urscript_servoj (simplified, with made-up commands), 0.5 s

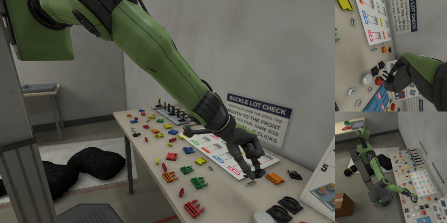R joints -44 80 75 -17 53, 317 -722 156, -8 -64 -76, 100 -3 -8, 18, tips 16 23 124, 16 68 125, 7 45 63, -10 43 55. Torso joints 841. Base. Camera -106 -810 439, 68 66 -32, 70 -71 1
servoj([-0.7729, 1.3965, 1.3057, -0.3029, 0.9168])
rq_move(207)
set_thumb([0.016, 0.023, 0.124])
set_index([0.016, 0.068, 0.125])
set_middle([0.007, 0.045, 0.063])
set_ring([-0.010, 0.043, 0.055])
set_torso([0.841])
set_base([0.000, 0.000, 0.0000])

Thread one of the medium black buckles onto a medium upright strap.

servoj([-0.7718, 1.3977, 1.3079, -0.3067, 0.9181])
rq_move(246)
set_thumb([0.018, 0.047, 0.117])
set_index([0.019, 0.045, 0.117])
set_base([0.000, 0.000, 0.0437])
